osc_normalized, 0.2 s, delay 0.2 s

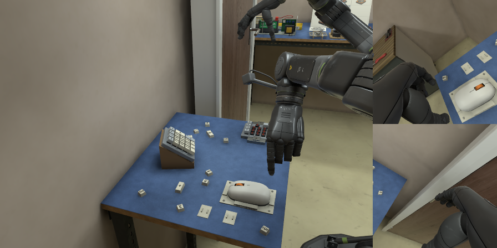R 507 -204 306, 1 0 -100, 100 -10 1, 96, tips 15 -12 123, 21 106 124, 4 106 125, -13 107 122, -28 104 102. L 378 266 129, 0 0 -100, 0 -100 0, 40, tips 15 -9 125, 15 -84 125, 6 -44 74, -10 -40 66, -21 -39 60. Base. Camera 355 844 560, 34 -80 -50, -93 -36 -5

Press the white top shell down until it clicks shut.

done
